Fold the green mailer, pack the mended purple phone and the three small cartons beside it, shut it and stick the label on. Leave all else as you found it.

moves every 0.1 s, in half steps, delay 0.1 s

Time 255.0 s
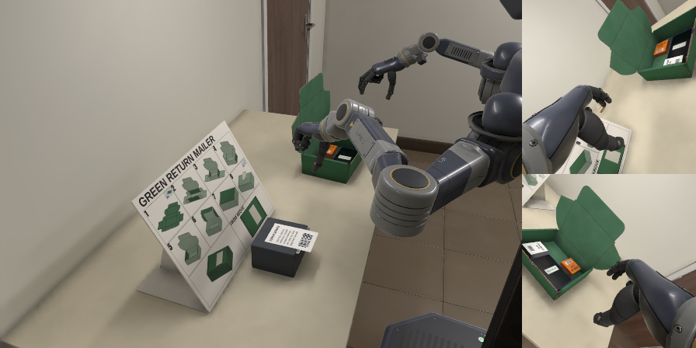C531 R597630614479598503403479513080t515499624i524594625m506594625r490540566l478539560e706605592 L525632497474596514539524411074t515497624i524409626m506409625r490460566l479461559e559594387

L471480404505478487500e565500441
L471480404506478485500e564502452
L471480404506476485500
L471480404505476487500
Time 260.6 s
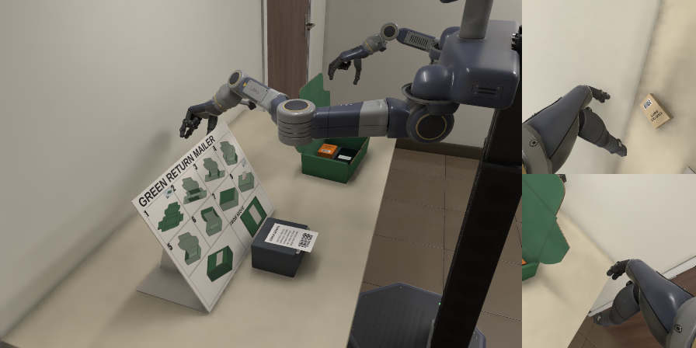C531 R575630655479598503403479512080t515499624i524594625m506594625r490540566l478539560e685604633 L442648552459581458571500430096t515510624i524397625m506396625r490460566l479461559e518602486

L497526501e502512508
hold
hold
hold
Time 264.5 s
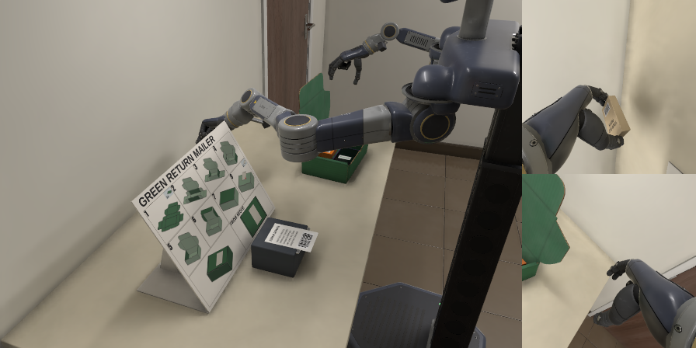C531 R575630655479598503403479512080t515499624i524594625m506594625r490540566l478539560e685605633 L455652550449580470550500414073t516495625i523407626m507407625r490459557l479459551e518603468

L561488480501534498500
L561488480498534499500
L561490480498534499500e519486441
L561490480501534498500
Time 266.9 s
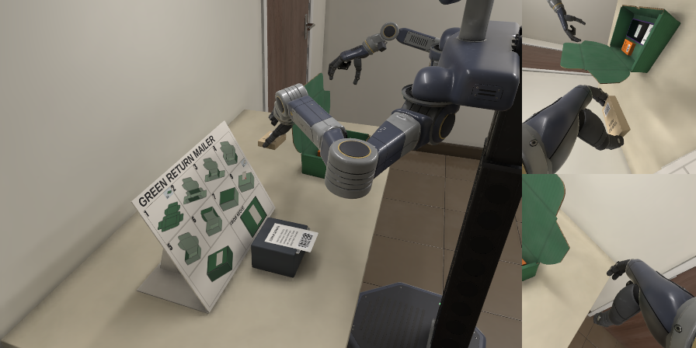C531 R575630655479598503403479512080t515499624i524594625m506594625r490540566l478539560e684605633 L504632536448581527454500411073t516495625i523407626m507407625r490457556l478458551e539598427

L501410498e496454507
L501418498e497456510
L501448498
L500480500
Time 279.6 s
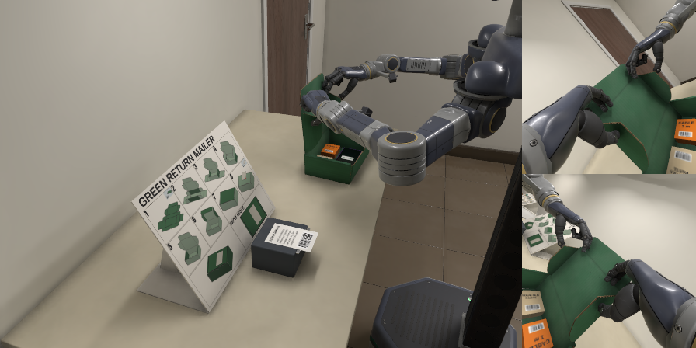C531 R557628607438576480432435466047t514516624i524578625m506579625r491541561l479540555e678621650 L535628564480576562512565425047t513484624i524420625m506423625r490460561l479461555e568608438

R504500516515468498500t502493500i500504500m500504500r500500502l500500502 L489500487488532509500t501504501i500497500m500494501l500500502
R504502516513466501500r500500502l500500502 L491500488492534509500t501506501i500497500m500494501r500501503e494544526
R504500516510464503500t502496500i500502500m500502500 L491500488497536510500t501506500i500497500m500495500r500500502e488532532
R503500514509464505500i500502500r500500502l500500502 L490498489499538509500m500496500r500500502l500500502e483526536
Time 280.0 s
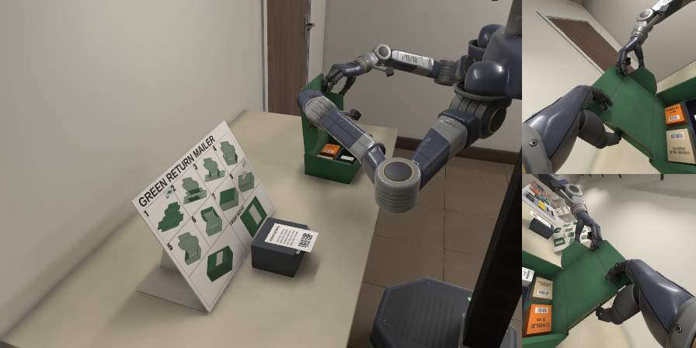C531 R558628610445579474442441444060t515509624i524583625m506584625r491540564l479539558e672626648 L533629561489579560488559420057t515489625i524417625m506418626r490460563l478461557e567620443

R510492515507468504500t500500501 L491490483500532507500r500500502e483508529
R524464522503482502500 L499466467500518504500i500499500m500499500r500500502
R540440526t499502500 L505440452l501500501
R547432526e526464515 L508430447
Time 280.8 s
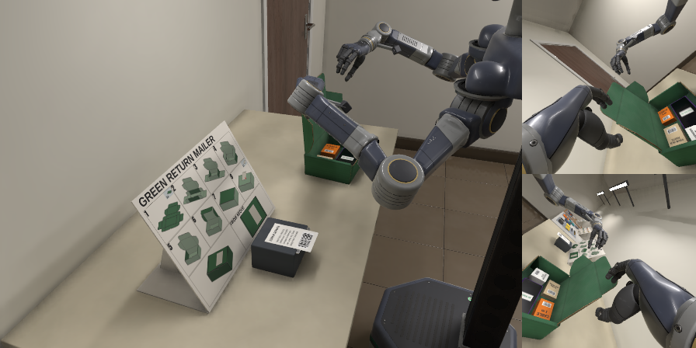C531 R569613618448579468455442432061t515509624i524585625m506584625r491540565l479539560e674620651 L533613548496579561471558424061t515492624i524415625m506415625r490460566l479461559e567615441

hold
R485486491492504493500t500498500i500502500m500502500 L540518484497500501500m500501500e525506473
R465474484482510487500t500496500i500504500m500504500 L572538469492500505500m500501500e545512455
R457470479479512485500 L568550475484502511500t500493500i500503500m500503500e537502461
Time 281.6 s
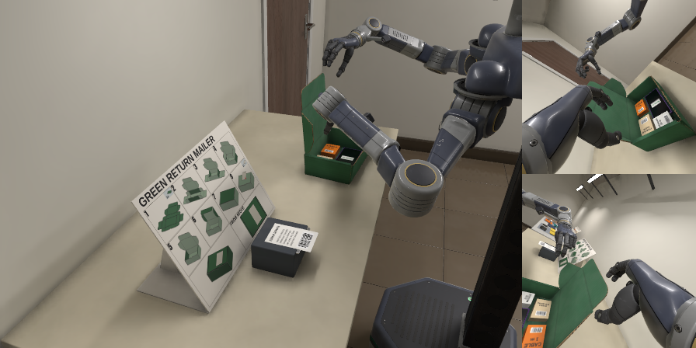C531 R555606613456579457439438450071t515504624i524590625m506590625r491540565l479539560e662611652 L548630544487589544462537415051t515485624i524419625m506419625r490460566l479461559e572610433

R461472484479510488500 L527554514470504519500t500488498i500507499m500507499r500499498l500500499e473450514
R478482489488506493500 L528562512470504519500t499506501i501500501m500500501r500500502l500500501e469450525
R496494495t500499500 L526572511473504519500t499502501i500503501m500503501e469458533
R503498499 L520576510480504514500t500501500i500501500m500500501e475478527
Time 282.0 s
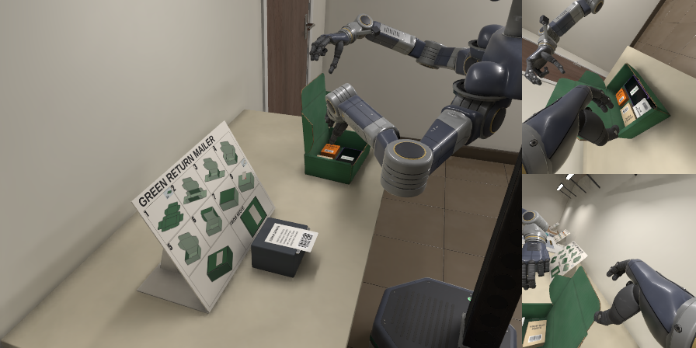C531 R548601610460576450431438461075t515502624i524592625m506592625r491540565l479539560e657607652 L553644546475594523456510411038t515478624i524424625m506425625r490460565l479461559e566600438

L513578505486502508500t501489498i499505499m500505499r500500498l500500499
L506566501t500497499i500503499m500502499r499500500l500500501
L503550499t500490498i500507499m500506498r500500498l500500499
L504540498t499503502i500501501m500502501r500500501l500500501
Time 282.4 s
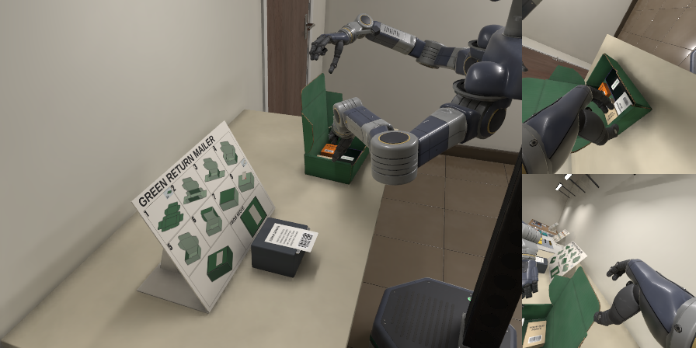C531 R548601610459576450432438461076t515501624i524592625m506592625r491540565l479539560e657608652 L555658547470594515454500411029t516473623i523428625m506428625r490460565l479461559e564601441

L504532498t500495500i500502500m500503500l501500500
L503518499t502484495i499508498m500509498r500499498l501500498e499504502
Lt500504500i500501500m500500501r500500501l500500501e498498503
Li501498501m500498501l500500501
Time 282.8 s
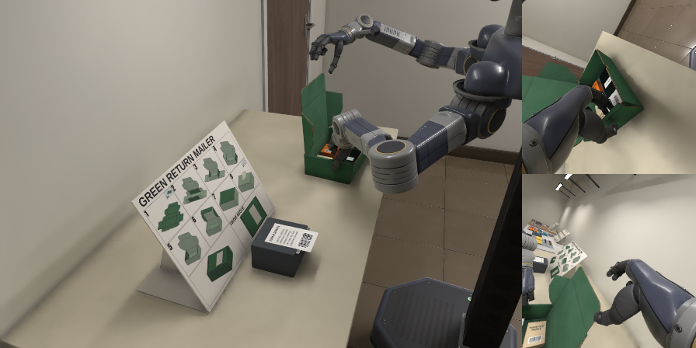C531 R548601610459576450432438461076t515501624i524592625m506592625r491540565l479539560e657607652 L555666547470594516455500411013t516463622i523435624m506435624r490460564l479461558e564605441

Lt499510503i501499501m500501501
Lt500504501i500504500m500505500
hold
Lt500501500i500504500m500504500
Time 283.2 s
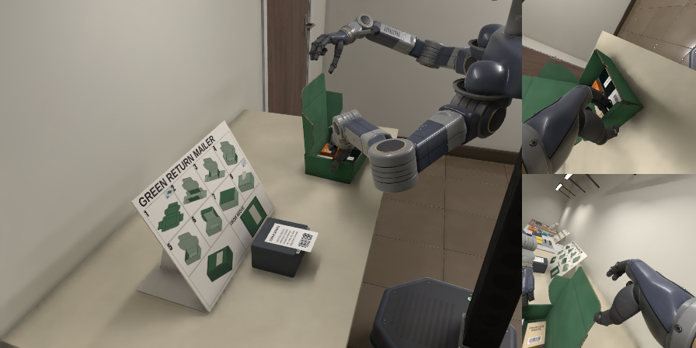C531 R548601610459576450432438461076t515501624i524592625m506592625r491540565l479539560e657608652 L555665547470594516454500411024t515474624i524434625m506435625r490460566l479461560e564605441

Li500504500m500505500
Li500504500
Li500504500m500505500
Li500504500m500499500
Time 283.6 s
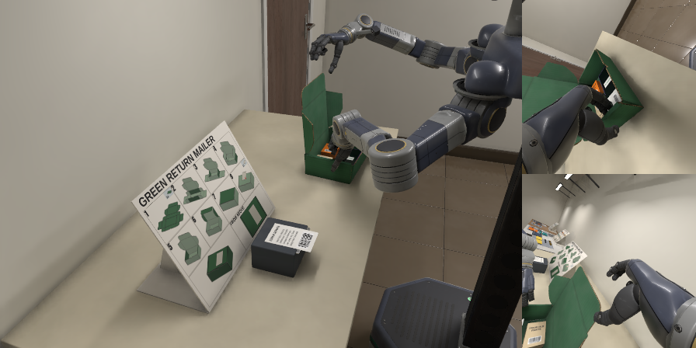C531 R548601610459576450432438461076t515501624i524592625m506592625r491540565l479539560e657608652 L555665547470594516454500411020t515475624i524439625m506440625r490460566l479461560e564605441

Lt500499500i500501500m500501499
R501498498 Lt501491498i499503499m500504498r500500499l500500499
Lt502479494i498508496m499510495r500500497l500500497
Lt503469489i497514494m499515493
Lt503474489i498513494m499514493r500500497l501500497
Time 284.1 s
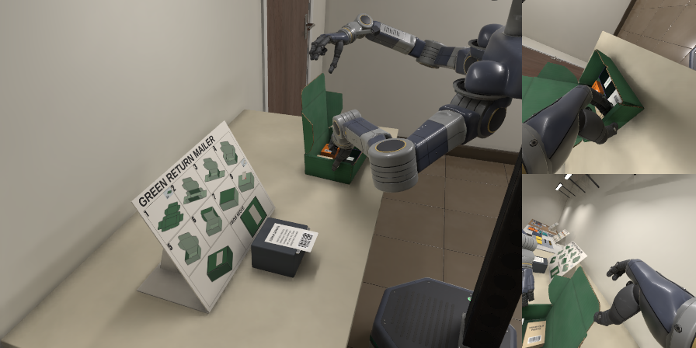C531 R548601610459576450432438461076t515501624i524592625m506592625r491540565l479539560e657607652 L555665547470594516454500411006t516465622i523444624m506444624r490460564l479461558e564605441

Lt503475489i498514495m499515493r500500497l501499498
Lt503475489r500500497l501499498
Lt503474488i498515494m498516492r500500497l500500498
L501500498r500500497l500500498
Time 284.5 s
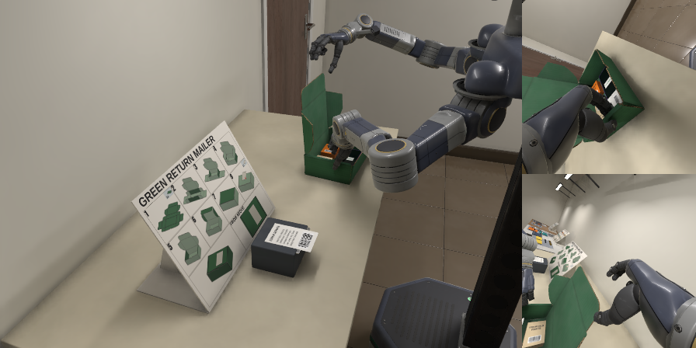C531 R548601610459576450432438461076t515501624i524592625m506592625r491540565l479539560e657607652 L555665547470594516454500411004t516464622i523446624m507445624r490460561l479460555e564605441

L501506498
L501512498t502473487i495513494r500499498l500499498
L501512498
L499512497
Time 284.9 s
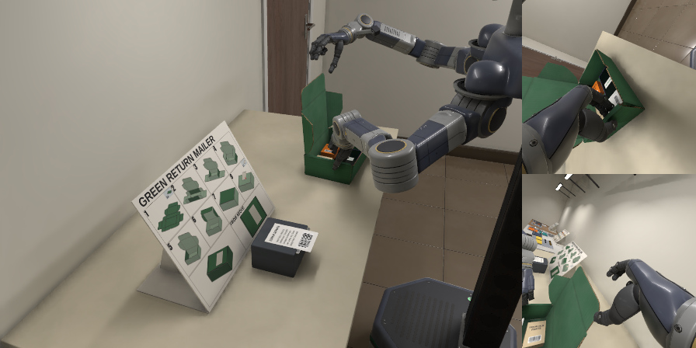C531 R549601610459576450432438461076t515501624i524592625m506592625r491540565l479539560e657607652 L555666547470594516454501411003t516465622i523446624m506446624r491460558l479459552e564606441

Lr499499499l500499499
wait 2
Lr500499499
R500512496
R501536491
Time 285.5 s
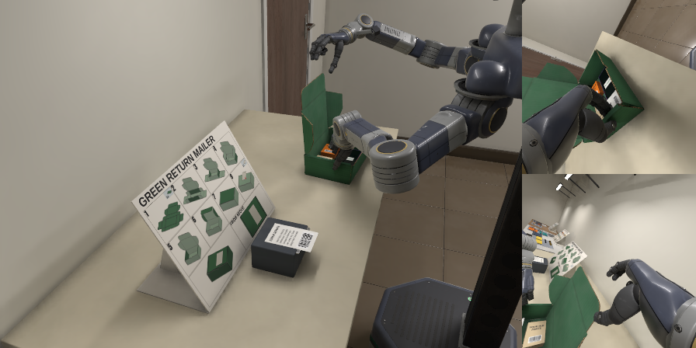C531 R548601610459576450432438461076t515501624i524592625m506592625r491540565l479539560e657608652 L555666547470594516454501411003t515464622i521446624m506446624r490458556l478458551e564606441

R500550488
R501552487e506532494
R498546487499498502500e504530493
R498538487498492503500e496530491
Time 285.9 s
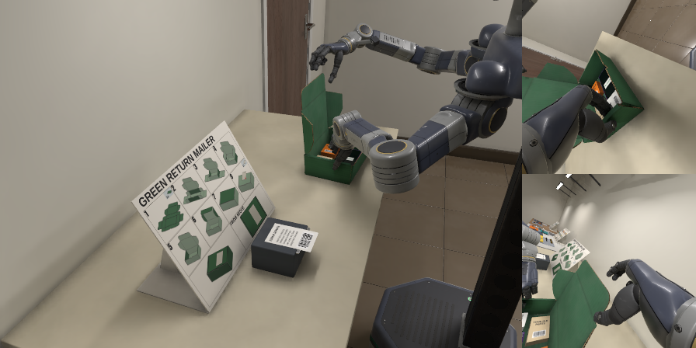C531 R548612607459576450432438461076t515501624i524592625m506592625r491540565l479539560e658616651 L555666547470594516454501411003t515464622i521446624m506446624r490458556l478458551e564606441

R497532489497488505500
R496530491497484505500
R498520492498478508500t500501500i500499500m500499500
R501510494503472511500
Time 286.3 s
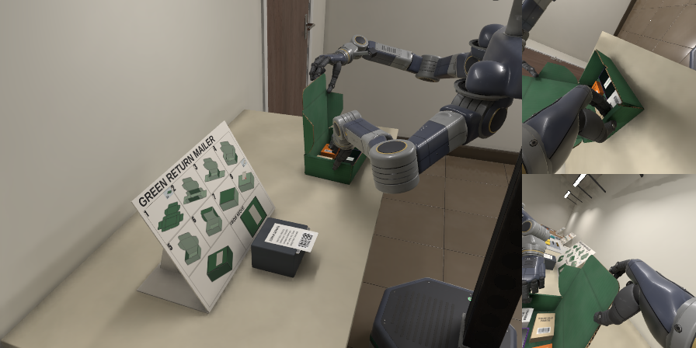C531 R548619605462573444439434456076t515502624i524593625m506592625r491540565l479539560e654622647 L555666547470594516454501411003t515464622i521446624m506446624r490458556l478458551e564606441

R505504496508470514500t499504500i500498500m500498500
R506504494511470516500t498508500i500495500m500496500r499500498l500500498
R507504492515470518500t497508500i501494501m500496500r500500497l501500497
R509506493519472518500t496505500i501494501m500497500r500500497e472480497
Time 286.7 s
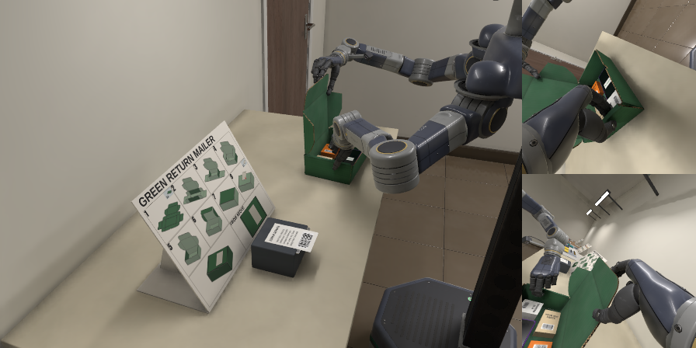C531 R549619604466573440457432441068t520507625i522592625m506589625r490540564l478539559e646622645 L555666547470594516454501411003t515464622i521446624m506446624r490458556l478458551e564606441

R509506493524476519500t494502500
R510508492529480517500t493498500i502495500m500501500r500500501l500500501
R511510493534482513500t493495500i502496500m500502500r500500502l500500502
R511512493536484505500t492493499i502497500
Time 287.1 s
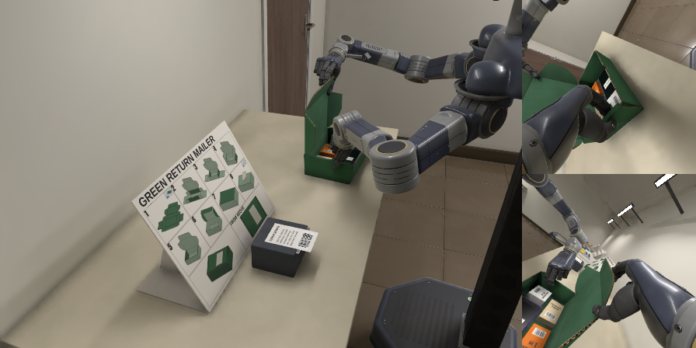C531 R551620602466578448476439425064t522511625i521593625m506588625r490540563l479539557e644618646 L555666548470594516454501411003t515464622i521446624m506446624r490458556l478458551e564606441

R510512494538488499500t491491499m500502500r500500502l500500502
R509512496539490493500t490489499i503495501e489446507
R508514498539494489500t490487499m500502500e487442506
R505514499540498487500t491486498e485442502
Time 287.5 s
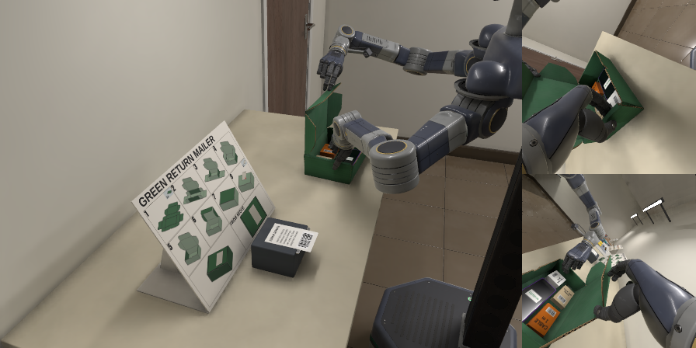C531 R553622601471590466482460410066t518510625i522593625m506590625r490540565l479539560e641608647 L555666547470594516454501411003t515464622i521446624m506446624r490458556l478458551e564606441

R506514501540502487500t492483498i503497501m500502500e486444501 L499510497497500501500
R507512504539506486500t493482498e493444500
R507512504536510486500t494483497i503499501m500503500
R504512500536510486500
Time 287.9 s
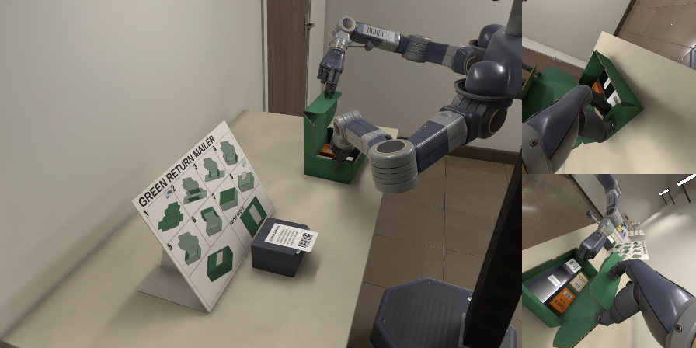C531 R555624602480598491476487404080t513498624i524593625m506592625r490540566l479539560e639597647 L555666547469594516454500411003t515464622i521446624m506446624r490458556l478458551e564606442

R504512500t500498500i500498501m501499501
R502508501498498503500t504511503i498498500m501495501r500500499l500500499
R501504505479494511500t505514503i498498500m501494501r500500497l500500497
R501500505474494512500t504512502l501500497
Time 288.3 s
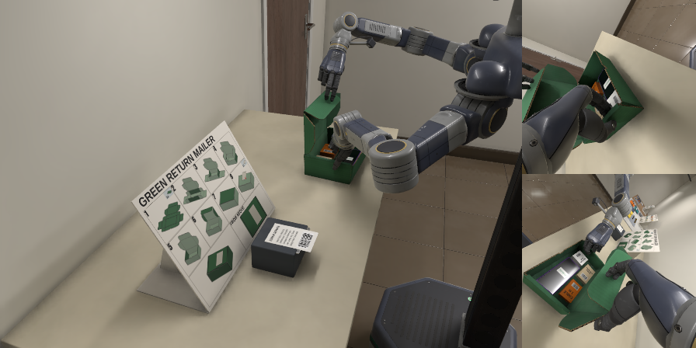C531 R555624602481598497475492404080t512497624i524590626m506594624r490540565l479539559e640598647 L555666547470594516454500411003t515464622i521446624m506446624r490458556l478458551e564606442

R500496504474494512500t502508501r500500497e516538505
R499498502471494513500i500497500m500498500r500500497l501501498
R498498503468496511500t500506500m500498500l500500498
R498496503466498510500t500506500r500500497l500500498
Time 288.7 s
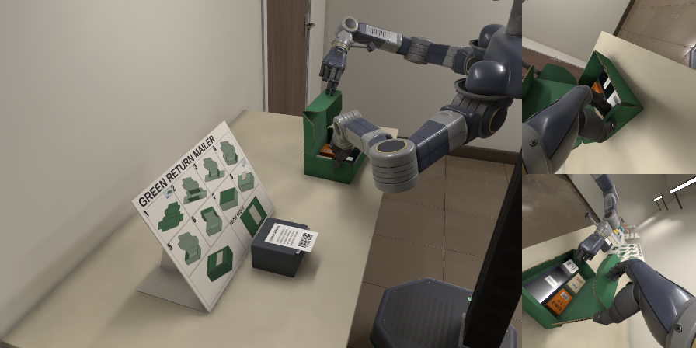C531 R555622602472593476481470407073t515501625i523589626m507589625r491540561l479540556e643607648 L555666548469594516454500411003t515464622i521446624m506446624r490458556l478458551e564606442

R496492507465502507500t501506500i500498500m500498500r500501498l500500498
R497488510466508503500t500505500i500498500m500498500l500501498
R497484512466510498500r499501499e514530497
R499480513466512498500t499503500r499501499l500501499e515528498
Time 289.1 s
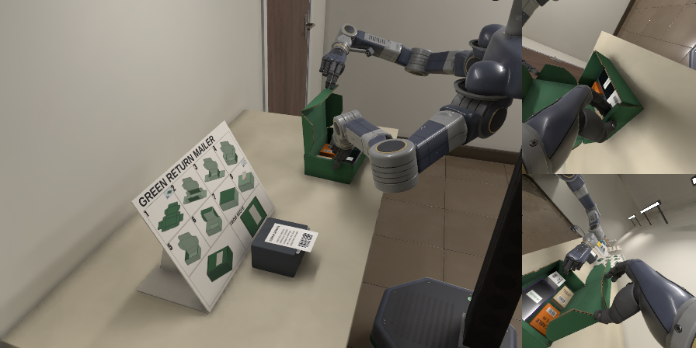C531 R555619604467583455479447418067t515505625i523587626m506587625r491541559l479540553e646616647 L555666548470594516454500411003t515464622i521446624m506446624r490458556l478458551e564605442

R499484509475510499500t500499499i501503499m500503500r500499505l500499504e511524497
R500492504488504500500r500499505
R501502498504498500500t500497500m500503500 L501500498500500500500
Ri500501500r500500502l500500502
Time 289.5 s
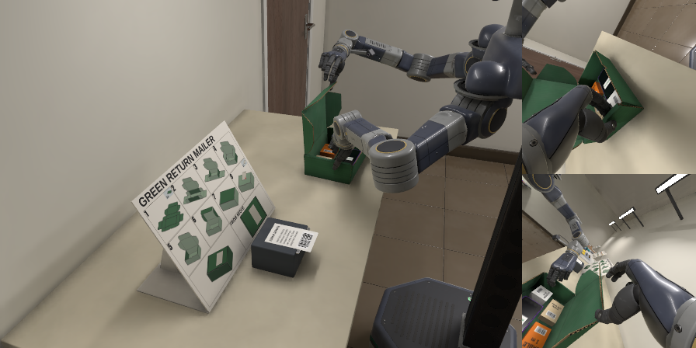C531 R554616605465576445475436427070t515505624i524589625m506589625r490540563l479539557e647618647 L555666547469594516454500411003t515464622i521446624m506446624r490458556l478458551e564606441

Rr500500502l500500502
R504498498r500500502
Rr500500502
Rl501500501 Lt502478491i500510496m499513493r500499499
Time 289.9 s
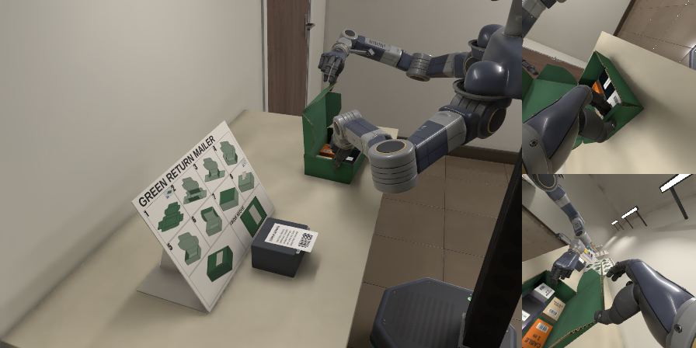C531 R554617605465577447476438425071t515504624i524590625m506590625r490540565l478539559e647618647 L555666547470594516454500411003t515464622i521446624m506446624r490458556l478458551e564606441

R502498501496502500500 L501506498t501484494i501507497m499511494
R501496503493502500500 L499510497t500488496i501504499m500508496
Lt500491497i500502499m501506497
Lt500493499i500501500m501505498
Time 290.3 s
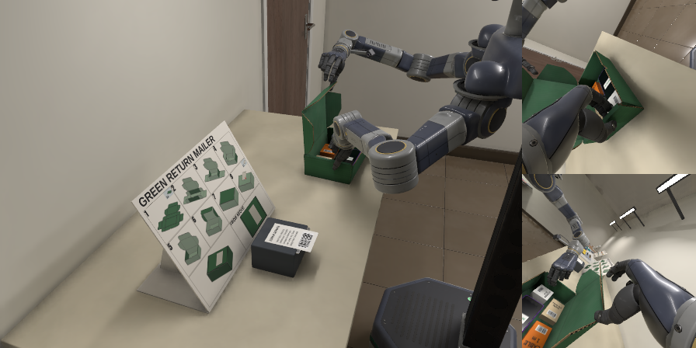C531 R554616605464575445475435428071t515504624i524590625m506590625r490540566l479539560e647619647 L555666548469594516454501411004t515465622i523445624m505446624r490457556l478458551e564606441

L499510497498500499500t500495499m500505498
Lt500496499i500501500
Lt500496499m499504499
R501498498 L499506497t501497499m500503499
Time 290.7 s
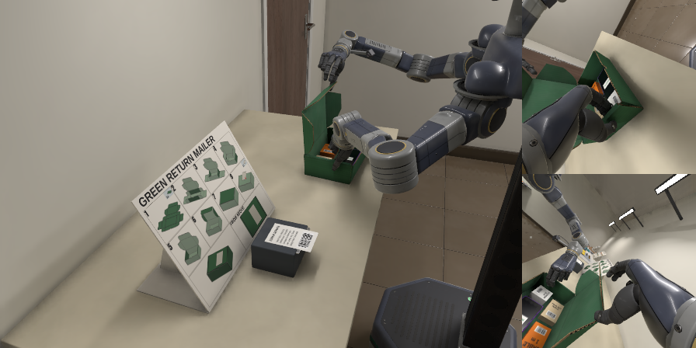C531 R554617605465575445475435428071t515504624i524590625m506590625r490540566l479539560e647619647 L555666548470594516454500411006t515466623i524444625m506446624r490457556l478458551e564606442

R502482501500504496500 L499500497i500501500
R500460504503512488500t500501500i500499500 L499492497m500503499
R500464507506518482500 L501490498t500499500i500501500m500502500
R503486511508520479500i500499500m500499500e514458515 L504492498t499500500i500500499m499500500
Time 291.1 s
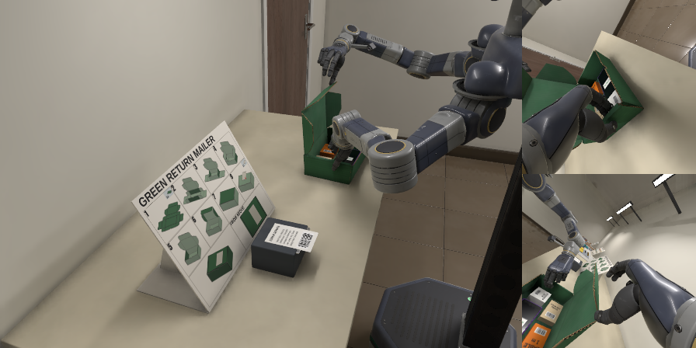C531 R554611607467579449465439429071t515504624i524589625m506590625r490540566l479539560e648614649 L555665547470594516454500411007t515467623i524444625m506445625r490457556l478458551e564606441

R503502514507522476500t500501500 L513468489t499501500i500498500m499499500
R502506513508522475500i500499500 L523434477t499502500i500497500m500497499e514460476
R502508513508522475500 L515424455t500504500i500496500m500496499
R502508513507522476500t500501500i500499500m500499500 L497434435t500502500i500495500m500494500r500501502l500501501
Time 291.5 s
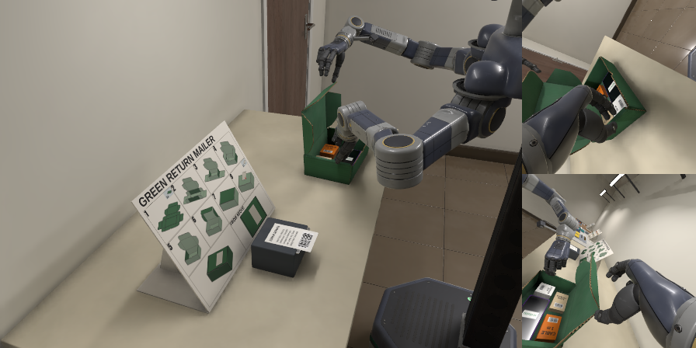C531 R554613610475588459443452433069t515505624i524589625m506589625r490540566l479539560e652606651 L557654542469594516454500411012t514469623i524441625m506442624r490457556l478458551e568599436

R499510513507524476500 L478442424t501510501i500489500m500488501r500502506l500501503
R499510513508524475500t500501500i500499500 L470448422500496496500t501503501i500494501m500494501r500501505l500501503e554494456
R501510514508522475500t500501500 L464454444500488488500t500509501i500491500m501490500r500501503l501502505e529486478
R500512516509522477500t500501500i500499500m500499500 L460460476499480483500t500500501i500499500m500498500r500500502l501501504e497480501
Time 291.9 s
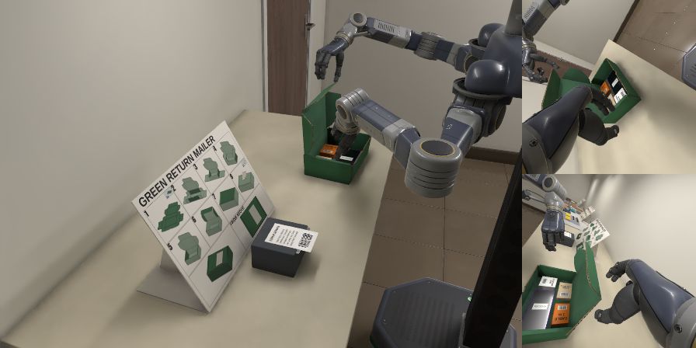C531 R554615614486593467424469443067t515505624i524588625m506588625r490540566l479539560e653597652 L551642527472595515458502409029t515476624i524432626m506432625r490459561l478460555e579597426

R497512517507522476500t500501500e498482499 L460466504499474478500t500507500i500492500m500492500r500500502l500500503e478476517
R498510515508522475500t500501500i500499500m500499500e491452495 L464470518499474478500t501500500i500499500m500499500r500500502l500500502
R501510514508522475500t500501500 L465474519499474478500t500507500i500492500m500493500r500500502l500500502
R501508514510522476500 L468474518500472477500t500501500i500499500m500499500r500500502
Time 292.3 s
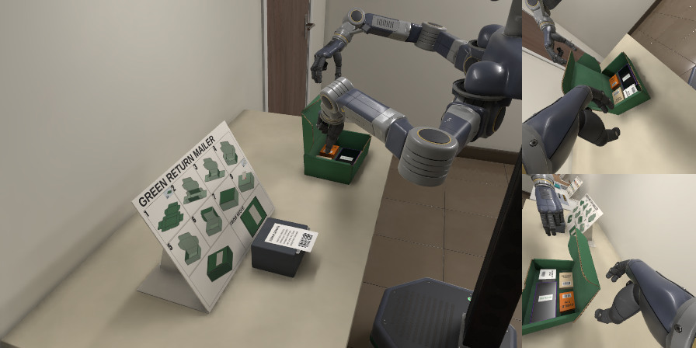C531 R554618618500596474411488456066t515506624i524587625m506587625r490540566l479539560e652588651 L543636529486599510477506403039t515480625i524426625m506426625r490459563l478461558e574592430

R502506508506516482500 L470474519500472477500t500507500i500493500m500493500r500500502
L469476521499474478500t500501500i499500500m501500500e474474529
R502500501 L469476521499474478500t500507500i500494500m500494500r500501501e475472530
L469476521499474478500t500501500i500499500m500499500
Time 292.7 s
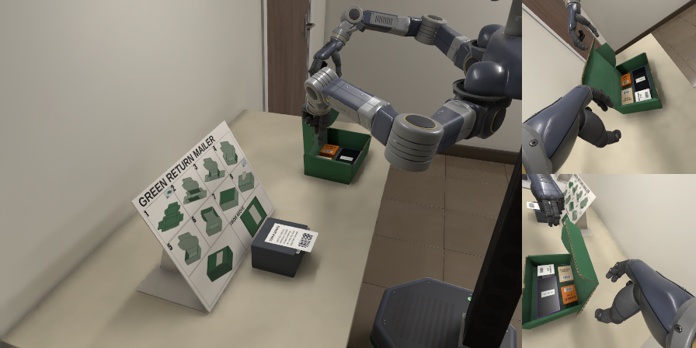C531 R554619619506597476407496462065t515507624i524587625m506587625r490540566l479539560e651585651 L536631534503600508499508400048t515485625i523422626m507422625r490459565l478461559e569587436

L467476520501474479500t500506500i500493500m500493500
L468476523501474479500t500501500i500499500m500499500
L467476536500474481500t500506500i500494500m500494500
L466474557500478481500e461498558
